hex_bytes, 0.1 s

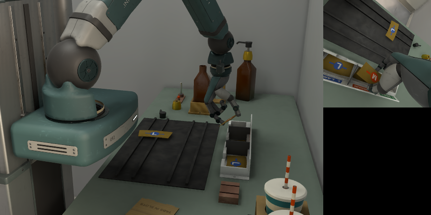R 210 426 1142, 57 78 -25, -66 62 43, 29, tips 14 16 124, 15 77 125, 7 43 68. Base. Camera 526, 0 33 95, 100 0 0

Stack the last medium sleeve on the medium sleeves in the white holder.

800811878810778785DB5800800800800800800800800800800800800
